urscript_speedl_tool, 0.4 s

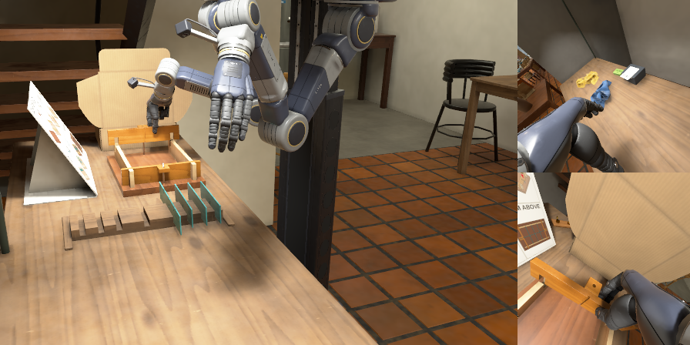R -341 453 1666, -6 100 -1, -39 -1 92, 7, tips 15 36 124, 23 58 126, 6 58 125, -10 40 59, -20 37 55. L -74 256 920, -16 99 0, -9 -2 100, 96, tips 15 12 123, 21 -106 124, 4 -106 125, -13 -107 122, -28 -104 102. Base. Camera 1328, 1 34 94, 100 -3 0

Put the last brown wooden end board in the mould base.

speedl(in_tool([0.000, 0.000, 0.018, 0.00, 0.00, 0.00]), a=5) # right
rq_move(255) # right
set_thumb([0.000, 0.000, 0.000]) # right
set_index([0.000, 0.000, 0.000]) # right
set_middle([0.000, 0.000, 0.000]) # right
set_ring([0.000, 0.000, 0.000]) # right
set_little([0.000, 0.000, 0.000]) # right
speedl(in_tool([0.000, 0.000, 0.000, 0.00, 0.00, 0.00]), a=5) # left
rq_move(0) # left
set_thumb([0.000, 0.000, 0.000]) # left
set_index([0.000, 0.000, 0.000]) # left
set_middle([0.000, 0.000, 0.000]) # left
set_ring([0.000, 0.000, 0.000]) # left
set_little([0.000, 0.000, 0.000]) # left
set_base([0.000, 0.000, 0.000])
